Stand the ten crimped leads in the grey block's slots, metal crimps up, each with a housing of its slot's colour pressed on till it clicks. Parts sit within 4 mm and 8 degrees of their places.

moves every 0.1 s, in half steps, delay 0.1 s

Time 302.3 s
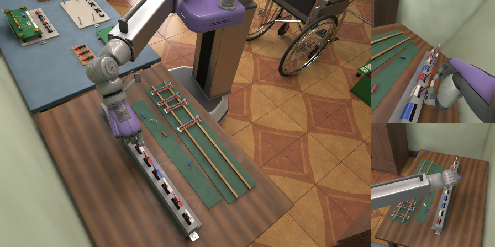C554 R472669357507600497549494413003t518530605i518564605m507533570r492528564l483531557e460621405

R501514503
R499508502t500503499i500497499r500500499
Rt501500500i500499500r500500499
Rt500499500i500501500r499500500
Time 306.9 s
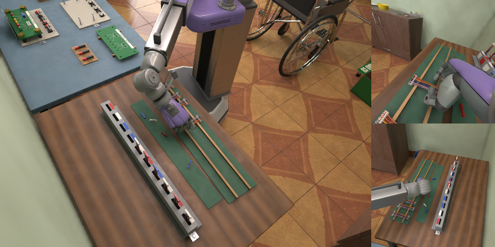C554 R514691391534591525559500419005t518530604i518565605m506536586r491531578l482533570e483643424

R502526501
R500520500
R499512502
R499506502
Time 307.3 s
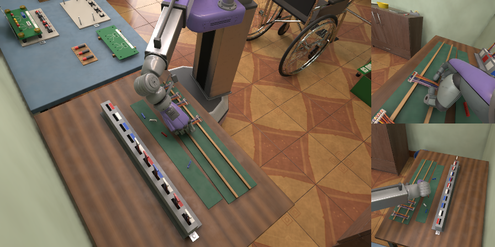C554 R514696391534590525559500419005t518530604i518565605m506536586r491531578l482533570e484647424

hold
hold
Rt499503500i500497499
Rt500505500i501495499
hold
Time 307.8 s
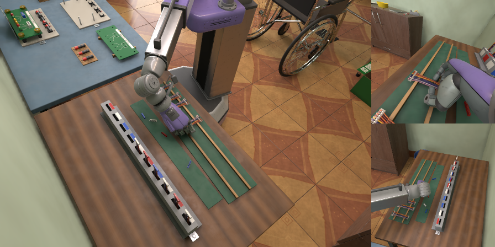C554 R514697391534591525559500419005t518530604i518565605m506536586r491531578l482533570e484648424

Rt500500499i499500500
Ri500500499m500500499r500500498l501499499
Rm500499497r500499496l501499498
Rt500501500i500498500m500499496l501499497
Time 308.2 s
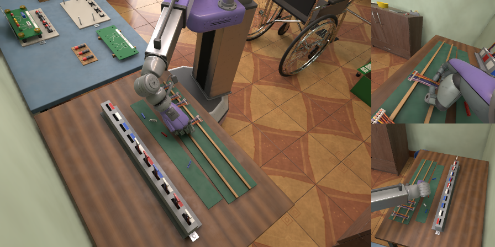C554 R514696391534591525559500419001t518533604i518561604m506536586r491531578l482533570e484648424

Rr500499496
Rm500499498
hold
Rl501500500
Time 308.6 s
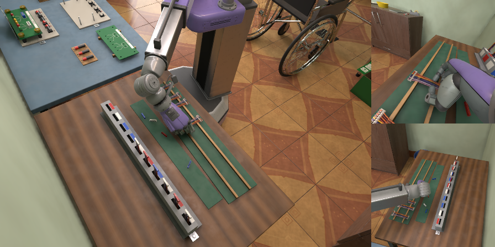C554 R514696391534591525559500419000t517533604i518561604m506535582r492530574l482531566e484648424

R499498502t500501499
R499488502
R499476502499500502500
R496458501492500512500
R494444500484500522500
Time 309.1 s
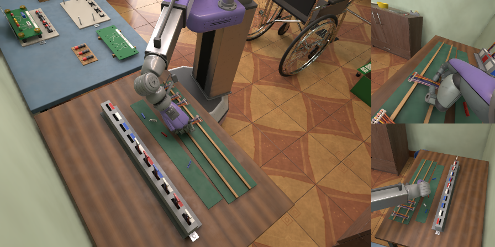C554 R514695391534591525559500419000t517533604i518561605m507534582r492530574l482531566e484646424

R488438498478498528500
R482438496477498532500
R475442494476498534500
R471446492477498532500
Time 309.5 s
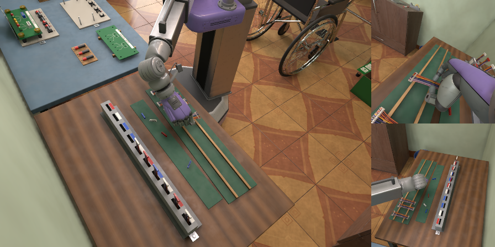C554 R511684390518597514560500420000t517533604i518561605m507534582r492530574l482531566e488634428

R463452490477498532500
R460454487474498533500
R456460485474498533500
R453464482474498533500
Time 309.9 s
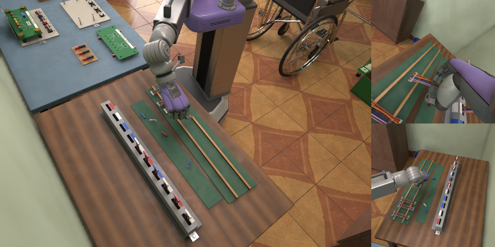C554 R505676388499600500560501420000t518533604i518561605m507534582r492530574l482531566e491624433

R449470483476498534500
R448474480476498534500i501498498
R446476480474498533500
R444482479474498533500
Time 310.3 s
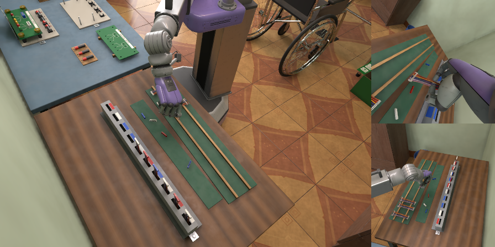C554 R494669383474595482561501421000t518533604i519561605m507534582r492530574l482531566e492620437

R444486479474498533500
R444490477474498533500
R447494476474498533500
R447500476474498533500
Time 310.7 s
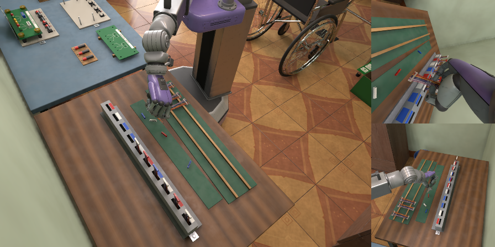C554 R482666378455583466562501422000t518533604i519561604m506534582r492530574l482531566e490622439

R449504477472498533500
R449506477473498531500
R453510478473500531500
R459514478475500530500
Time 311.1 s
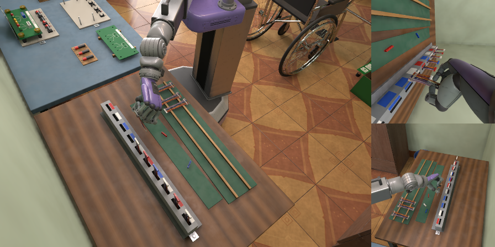C554 R471666372440564452563501422000t518533604i519561604m506534582r492530574l482531566e488629441

R470514484479500525500
R477510488485498520500
R487506494490500511500
R494502498496500505500
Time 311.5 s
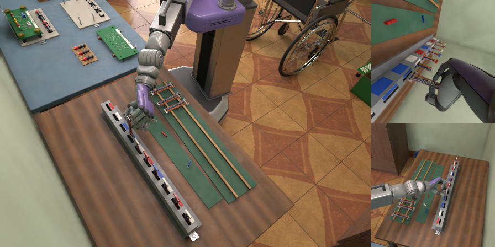C554 R464668368431546444563501422000t518533604i519561604m506534582r492530574l482531566e486638441

hold
hold
hold
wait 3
R499502502504500495500
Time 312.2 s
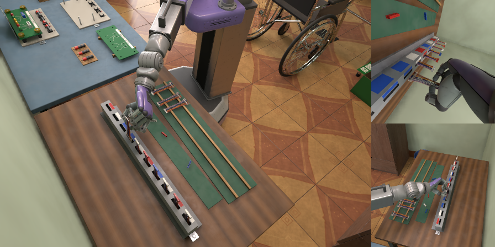C554 R464668367430543444563501422000t518533604i519561604m506534582r492530574l482531566e486639441

R499508502508502490500
R499512502507502492500
R499512502
R499510502
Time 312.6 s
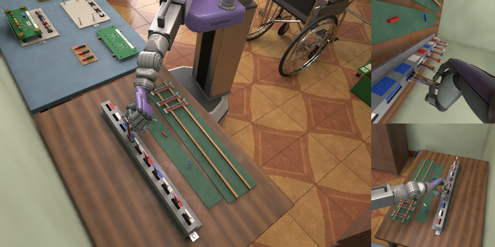C554 R464670367431549446562502422000t518533604i519561604m506534582r492530574l482531566e485639440

R499506502
hold
R501500503
hold
hold
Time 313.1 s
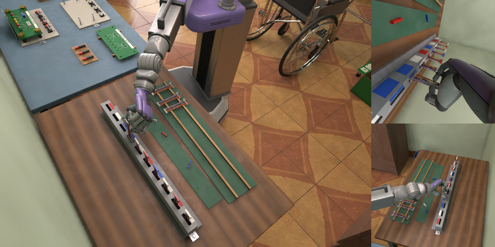C554 R464672367431549446562502422000t518533604i519561604m506534582r492530574l482531566e485640439

hold
R499508502
R499520502
R499530502
R499534502
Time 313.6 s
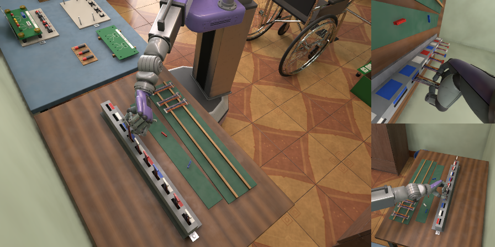C554 R464674367431549446562502422000t518533604i519561604m506534582r492530574l482531566e486642439

R501534504499500502500
R501528504
R501518503497500503500
R501510503i500499500
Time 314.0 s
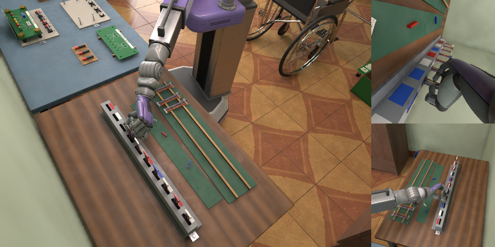C554 R464681368431548446562502422000t518533604i519561604m506534582r492530574l482531566e486647440

R501504503
Rt500499500i500501500r500500499l500501500
Rr500500501l500500501
Rt500498500i500501500r500500501l500499500
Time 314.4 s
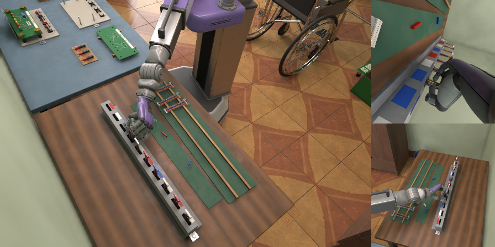C554 R464682368430547445562502422000t517533604i519562604m506534582r492530574l482531566e486649440

Rt500496500i499504501m500501502r500500502l500500502
Rt500495500i499506501m500501503r500501502l500501502
Ri499505501m500501503r500501502l500501502
Rm500501503l500501502
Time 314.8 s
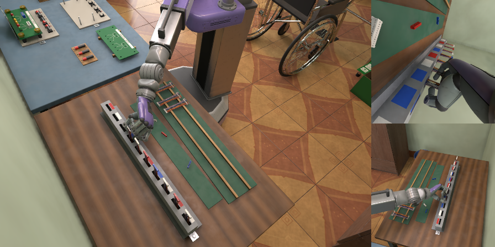C554 R464682368430547445562502422008t517528604i518567605m506535584r492531576l482532568e486649440

Rr500500501l500501502
hold
hold
R509494509
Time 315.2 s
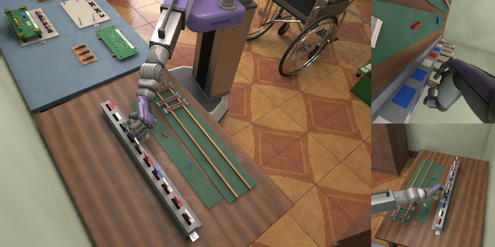C554 R464682368430547445562502422010t517527604i518568605m506536586r492531578l482532570e486649440

R518492515501500498500i500501500l501500501
R528490516506504494500
R530488512511510487500
R534488507515518480500
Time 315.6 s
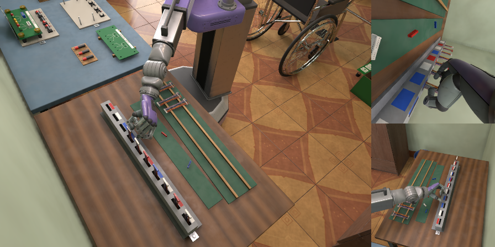C554 R468681370431550447561502421010t517527604i518569605m506536586r492531578l482532570e489648441

R533490503517522474500
R535490497518524470500
R538492494517524468500
R542492489515524467500
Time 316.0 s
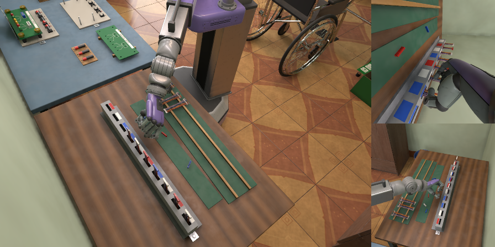C554 R475680370435566464550502413010t517527604i518569605m506536586r492531578l482532570e495641437

R542496487515524469500i499500500
R544496483513524468500
R544498481511524468500
R545500479510524465500
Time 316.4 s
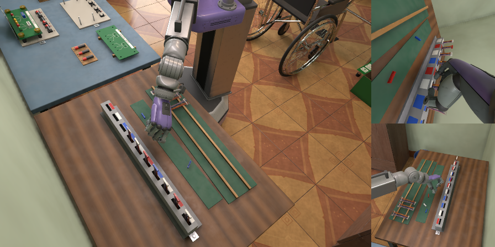C554 R483680368446582480535501407010t517527604i517569605m507536586r492531578l482532570e500635429

R547500478510524465500
R546502477507522466500
R544504477505522466500
R544506477503524465500
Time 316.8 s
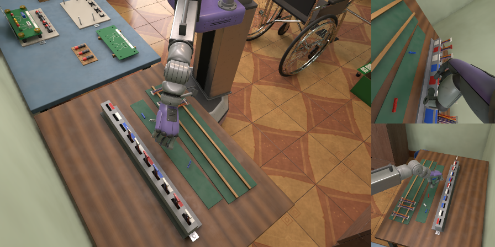C554 R493681364463593492520500402010t517527604i517569605m507536586r492531578l482532570e504631420

R542506476503524465500
R542508476501524465500
R537508477499524466500
R535510478499524466500
